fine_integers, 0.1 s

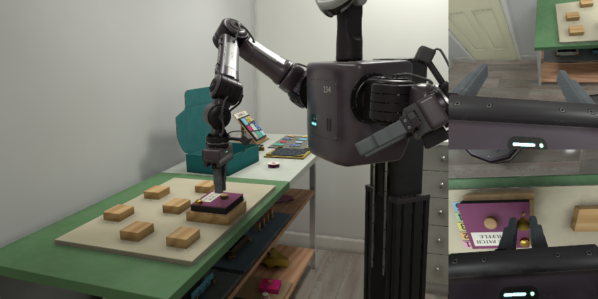R 415 -81 119, 0 0 -100, 60 80 0, 19. L 319 501 332, 76 -42 -49, -58 -78 -23, 110. Base. Camera 738 1137 491, -26 -94 -20, -96 28 -5
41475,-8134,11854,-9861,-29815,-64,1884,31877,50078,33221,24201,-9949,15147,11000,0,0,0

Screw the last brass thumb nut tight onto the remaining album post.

41604,-8170,10505,-9893,-29803,-62,0,31866,50089,33222,24201,-9963,15161,11000,-31,-3,5
